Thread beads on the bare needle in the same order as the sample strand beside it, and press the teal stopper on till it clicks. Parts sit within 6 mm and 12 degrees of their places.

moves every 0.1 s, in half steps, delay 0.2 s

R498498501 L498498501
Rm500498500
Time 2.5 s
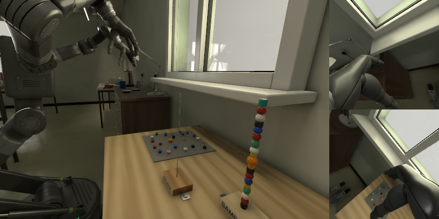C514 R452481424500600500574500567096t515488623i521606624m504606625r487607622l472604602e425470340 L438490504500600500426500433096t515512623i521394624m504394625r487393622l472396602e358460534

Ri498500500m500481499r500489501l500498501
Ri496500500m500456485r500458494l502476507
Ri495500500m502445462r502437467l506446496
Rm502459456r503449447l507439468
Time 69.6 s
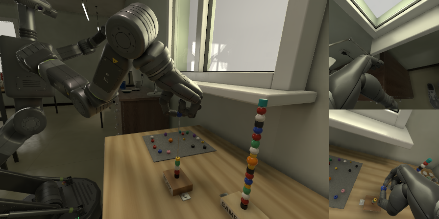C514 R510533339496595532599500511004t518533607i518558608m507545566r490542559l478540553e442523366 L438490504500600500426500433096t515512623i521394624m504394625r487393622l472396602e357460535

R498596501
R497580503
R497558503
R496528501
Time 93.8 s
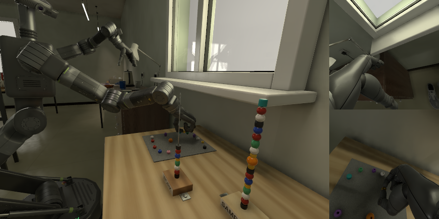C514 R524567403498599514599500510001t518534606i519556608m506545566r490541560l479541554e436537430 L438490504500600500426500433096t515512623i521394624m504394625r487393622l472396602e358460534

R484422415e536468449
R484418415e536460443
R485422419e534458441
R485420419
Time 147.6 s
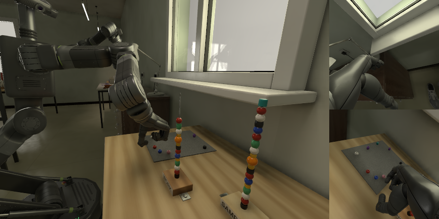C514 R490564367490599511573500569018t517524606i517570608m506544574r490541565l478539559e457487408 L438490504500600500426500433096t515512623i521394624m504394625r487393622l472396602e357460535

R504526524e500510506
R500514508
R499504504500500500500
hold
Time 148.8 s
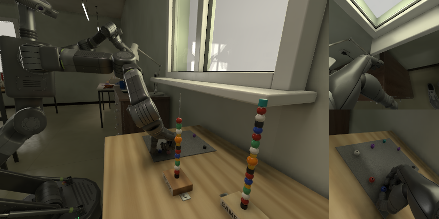C514 R497579379490599510571500571010t518529606i518565608m506544574r490540566l478539559e456495413 L438490504500600500426500433096t515512623i521394624m504394625r487393622l472396602e357460534

Rt500503500i500494500
Rt500504500i500494500
Rt500501499i500498498
Rt501502498i501497497m500500497r500500497l501500498
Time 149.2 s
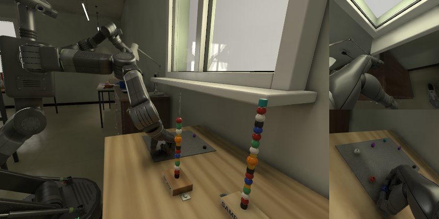C514 R497580379490599510571500571005t517531607i518558609m506544574r490540566l478539559e456495413 L438490504500600500426500433096t515512623i521394624m504394625r487393622l472396602e357460535

hold
Rt500504498i501495498m500500497r500500497l501500497
Rt499503499m500500497r500500497
R496486499m500500497l500500498
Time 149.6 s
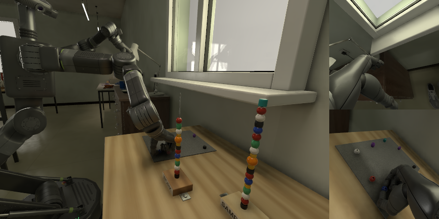C514 R497580379490599510571500571004t518532606i519557608m506544572r490540564l479539558e456495413 L438490504500600500426500433096t515512623i521394624m504394625r487393622l472396602e357460534

R498470499
R502444493m500500497r500501498l500501498
R505422486500504500500e500454500
R510404477500514500500e500442494
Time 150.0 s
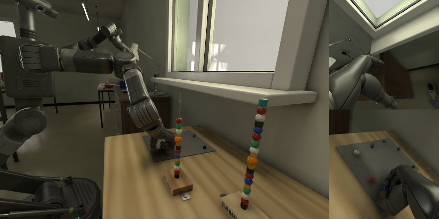C514 R497578379490599510571500571003t518533607i519558609m506544569r490540561l479539555e456494414 L438490504500600500426500433096t515512623i521394624m504394625r487393622l472396602e357460534

R514396467500522500500e498440492
R516396460500530500500e496448493
R520396457500534500500e494450493
R521400461500538500500e493450496
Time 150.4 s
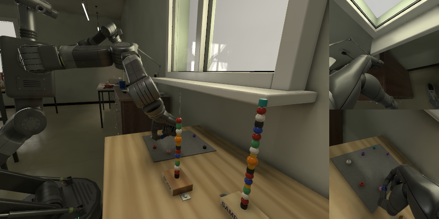C514 R499560375491599511576500565003t518533607i518558609m506544566r490541560l479540554e456483414 L438490504500600500426500433096t515512623i521394624m504394625r487393622l472396602e357460535

R519402464500538500500e491452498
R518402466500538500500e488456503
R515402465500538500500e489456497
R514404453500536500500
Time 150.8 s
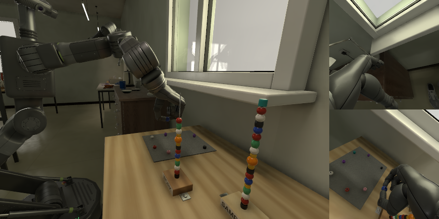C514 R503543367494599512589500546003t518533607i518558609m506544566r490541560l479540554e454473413 L438490504500600500426500433096t515512623i521394624m504394625r487393622l472396602e357460535

R515408440500534500500
R513418424500526500500
R511432416500518500500
R506456424
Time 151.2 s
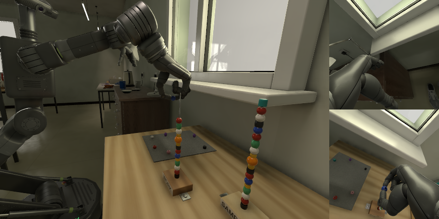C514 R508521357497599514598500518003t518533607i518558609m506544566r490541560l479540554e452465411 L438490504500600500426500433096t515512623i521394624m504394625r487393622l472396602e358460535

R504478439
R500498463
R500508484
R499508496
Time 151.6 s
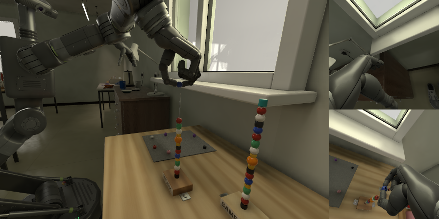C514 R510511341498599514599501510003t518533607i518558609m506544566r490541560l479540554e452463397 L438490504500600500426500433096t515512623i521394624m504394625r487393622l472396602e358460534

hold
R496498501
hold
hold
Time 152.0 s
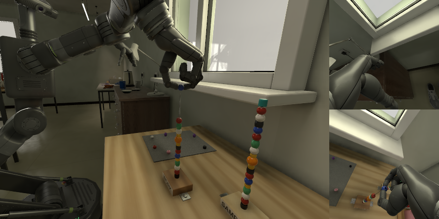C514 R510513339498599514599500511003t518533607i518558609m506544566r490541560l479540554e452464395 L438490504500600500426500433096t515512623i521394624m504394625r487393622l472396602e357460535

R496500501
R496504501
R498508501
R498508501
R498508501
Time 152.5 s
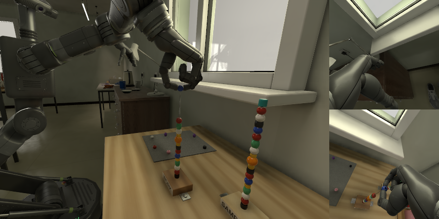C514 R510514339498599514599500511003t518533607i518558609m506544566r490541560l479540554e453464395 L438490504500600500426500433096t515512623i521394624m504394625r487393622l472396602e357460535

R496506501
R496502499
hold
hold
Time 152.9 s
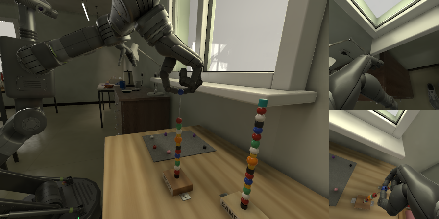C514 R510516339498599514599500511003t518533607i518558609m506544566r490541560l479540554e453466395 L438490504500600500426500433096t515512623i521394624m504394625r487393622l472396602e357460535

hold
R498524501511500501500e500504475
R498552501523500502500
R498566499527500501500
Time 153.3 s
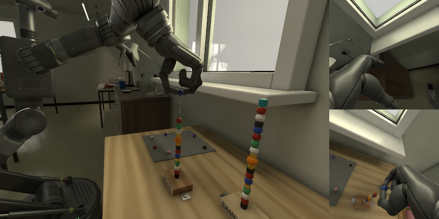C514 R510516339498599514599500511003t518533607i518558609m506544566r490541560l479540554e453466395 L438490504500600500426500433096t515512623i521394624m504394625r487393622l472396602e357460535

R498560499523500502500
R498536501515500500500
hold
hold
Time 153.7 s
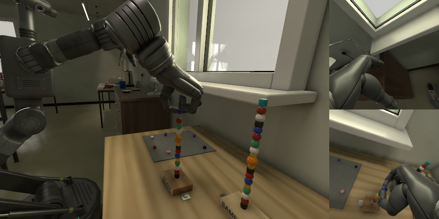C514 R510529340496595532599500511003t518533607i518558609m506544566r490541560l479540554e453470386 L438490504500600500426500433096t515512623i521394624m504394625r487393622l472396602e357460535

hold
R498496499i501496498r500501499
R498496494t500501500i500499500r500500499
R507490480t500499500i500501500r500499500
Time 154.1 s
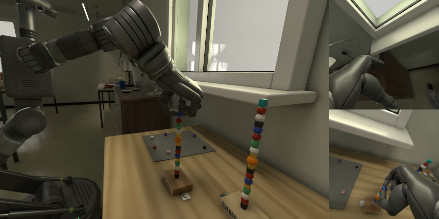C514 R511530340497595533599500511003t518533607i518558609m506544566r490541560l479540554e453471385 L438490504500600500426500433096t515512623i521394624m504394625r487393622l472396602e357460535

R520482466t500499500i500501500r500500501
R545470467t500498499i500502499
R566462482t500497499i499506499m500500501r500500501l500500501
R572462514500502500500t499492500i498511499m500500504r500500502l500500502
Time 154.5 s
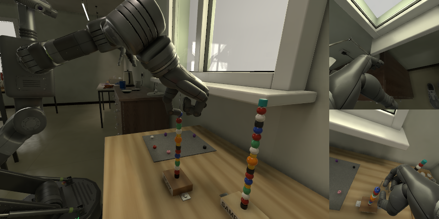C514 R514528335497595533599500511005t518532607i519558609m506544566r490541560l479540554e452472380 L438490504500600500426500433096t515512623i521394624m504394625r487393622l472396602e357460535

R563470549t499494501m500500506r500499504l500500503
R539486576498502499500t499497500i499505500m500500506r500499505
R507508587498502499500i500501500r500499503e525478595
R480526588m500500502r500500502l500500502
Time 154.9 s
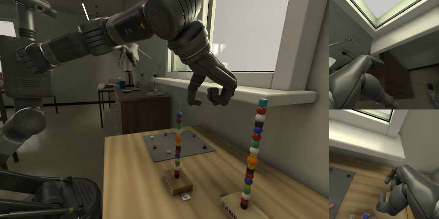C514 R528522340496594533599500510017t517524607i517569608m506544571r490540563l478540556e450476372 L438490504500600500426500433096t515512623i521394624m504394625r487393622l472396602e357460535

R466536590500502500500
R460546591500504500500
R466554590l501499501e502502599
R480562588498502501500e498512583
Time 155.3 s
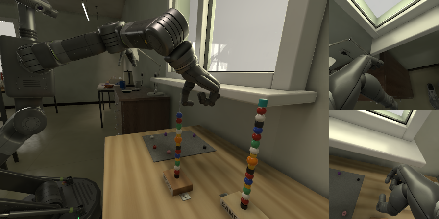C514 R525528358498595532600500509017t516525607i517569608m506543574r490540566l478540559e455471394 L438490504500600500426500433096t515512623i521394624m504394625r487393622l472396602e357460535

R501570581498502501500e500524560
R517576572
R534578559500502500500
R549582551
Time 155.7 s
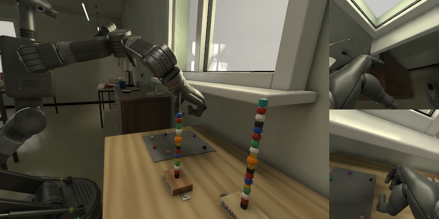C514 R522542376498595531600500507017t516525607i517569608m506543574r490540566l479539559e454473413 L438490504500600500426500433096t515512623i521394624m504394625r487393622l472396602e357460535

R557582543500502500500
R555580537
R548570531
R537558523e502554470
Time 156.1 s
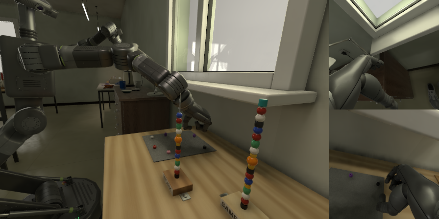C514 R533560386498595531600501506017t516525607i517569608m506543574r490540566l479539559e456485415 L438490504500600500426500433096t515512623i521394624m504394625r487393622l472396602e357460534

R523542515
R512526507
R503510503
hold
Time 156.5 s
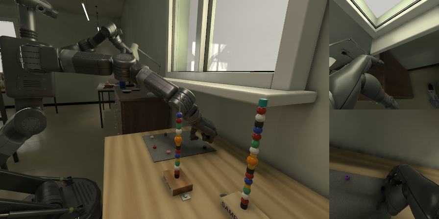C514 R540571390498595531600501506017t516525607i517569608m506543574r490540566l479539559e457497410 L438490504500600500426500433096t515512623i521394624m504394625r487393622l472396602e357460535

hold
R498496501
hold
hold
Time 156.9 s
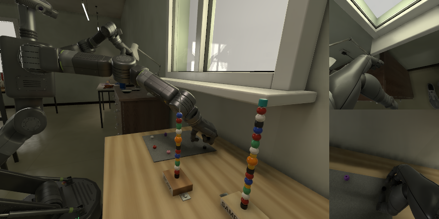C514 R541572390498595531600500505017t516525607i517569608m506543574r490540566l479539559e456498410 L438490504500600500426500433096t515512623i521394624m504394625r487393622l472396602e357460535

hold
R507516496t501501500i500499500
R517534493t501505500i501495500
R515536494
R506524498i500495500
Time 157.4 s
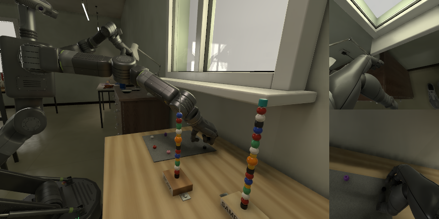C514 R542574390498595531600500505016t517525607i517569608m506543574r490540566l479539559e456500408 L438490504500600500426500433096t515512623i521394624m504394625r487393622l472396602e357460535

R497512503t500502500i500495500
R494502502i500495500
Rt500502500i501495500
Rt500503500i501495500
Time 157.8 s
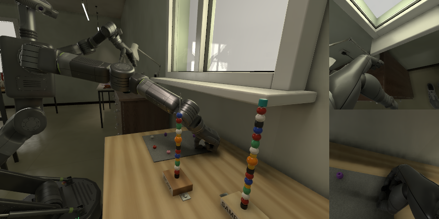C514 R544580389498595531600500505008t517530607i518563608m506543574r490540566l479539559e456507403 L438490504500600500426500433096t515512623i521394624m504394625r487393622l472396602e357460535

Rt500504500i501495500
Rt500499499i500499499
Rt500501498i500498498m500500499r500500499l500500499
Rt500502498m500500497r500500497l500500497
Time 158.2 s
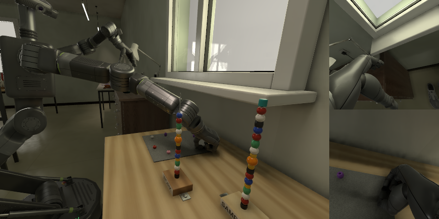C514 R544580390498595531600500505004t517532607i519558609m506543574r490540566l479539559e456507403 L438490504500600500426500433096t515512623i521394624m504394625r487393622l472396602e357460535

Ri500497499
Rt500503499m500500497r500500497
R496486501m500500497r500500497l500500498
R494472500m500500497l500501498
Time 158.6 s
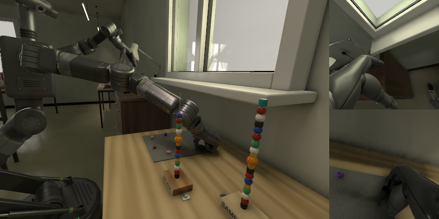C514 R544580389498595531600500505003t518533606i518558608m506544571r491540563l479539557e456507403 L438490504500600500426500433096t515512623i521394624m504394625r487393622l472396602e357460535

R486448493t500501499i501496498m500500497r499501498
R476426486e505438528
R460414475e504424530
R448416466r500501499l500500499e500426525
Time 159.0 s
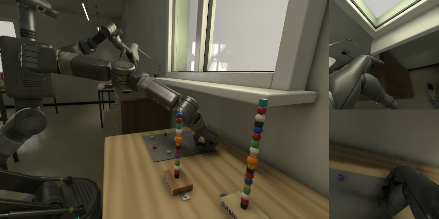C514 R543576389498595531600500505003t518533606i518558608m506544568r490540560l479540555e456503406 L438490504500600500426500433096t515512623i521394624m504394625r487393622l472396602e357460535

R439418458498498501500e500434516
R438418454e498436507
R443420451501496502500
R451416447
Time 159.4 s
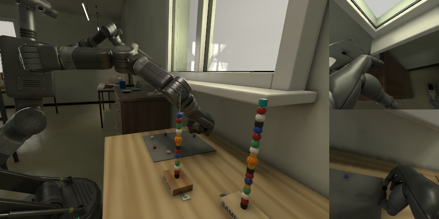C514 R534559382499595531600499505003t518533606i519558608m506544567r490541559l478540554e456487412 L438490504500600500426500433096t515512623i521394624m504394625r487393622l472396602e357460535

R458414443501496502500
R464414443500496500500
R467414440e494458460
R469414440500496500500e494462454
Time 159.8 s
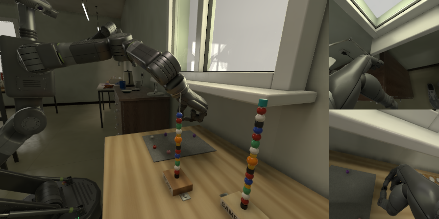C514 R524542372498595531600500508003t518533606i519558608m506544567r490541559l478540554e455476410 L438490504500600500426500433096t515512623i521394624m504394625r487393622l472396602e357460535

R470416434e494468446
R471420429e491470442
R468428426e491476436
R468432426e488478433
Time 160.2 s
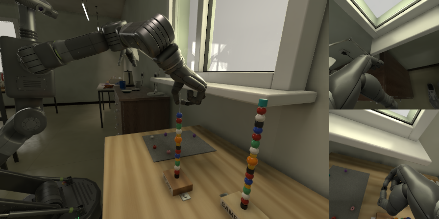C514 R518525359497595531599500510003t518533606i519558608m506544567r490541559l478540554e454467402 L438490504500600500426500433096t515512623i521394624m504394625r487393622l472396602e357460534

R472450435500498500500
R475470447
R485492467
R491506484
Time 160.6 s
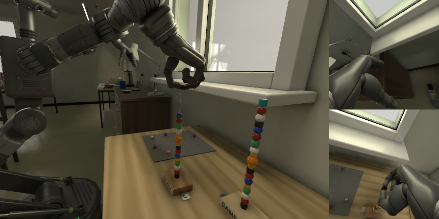C514 R512512344497595531599500510003t518533606i519558608m506544567r490541559l478540554e451462390 L438490504500600500426500433096t515512623i521394624m504394625r487393622l472396602e357460535

hold
hold
R496498501
R496498501
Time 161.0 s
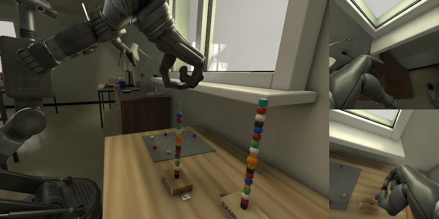C514 R510513339497595531599500511003t518533606i519558608m506544567r490541559l478540554e451463386 L438490504500600500426500433096t515512623i521394624m504394625r487393622l472396602e357460535

hold
R496500501
R496504501
R496508501
R496508501
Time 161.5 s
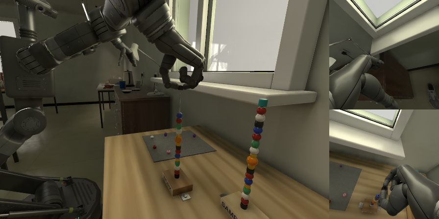C514 R510513340497595531599500511003t518533606i519558608m506544567r490541559l478540554e451463386 L438490504500600500426500433096t515512623i521394624m504394625r487393622l472396602e357460535

R496508499
R498506499
hold
R496500501
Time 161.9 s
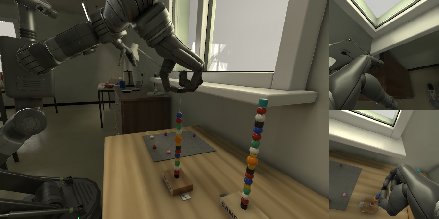C514 R510515340497595531599500511003t518533606i519558608m506544567r490541559l478540554e451464386 L438490504500600500426500433096t515512623i521394624m504394625r487393622l472396602e357460535

R496498501
hold
R496500501
R496516499
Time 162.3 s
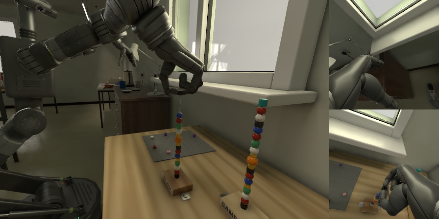C514 R510516340497595531599500511003t518533606i519558608m506544567r490541559l478540554e451465386 L438490504500600500426500433096t515512623i521394624m504394625r487393622l472396602e357460535

R496534501
R496546499
R498544501
R498526501
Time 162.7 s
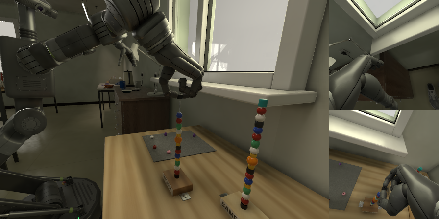C514 R510520340497595531599500511003t518533606i519558608m506544567r490541559l478540554e452466386 L438490504500600500426500433096t515512623i521394624m504394625r487393622l472396602e357460535

hold
hold
hold
R496496499t500501500
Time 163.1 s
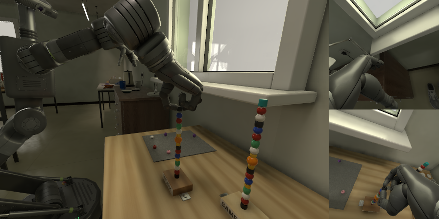C514 R510526340497595531599500511003t518533606i519558608m506544567r490541559l478540554e453469386 L438490504500600500426500433096t515512623i521394624m504394625r487393622l472396602e357460535

R496496493t500501500i500499499
R489498476t500499500i500501500e494500471
R477502459i500501500
R443516457t500497500i500501500
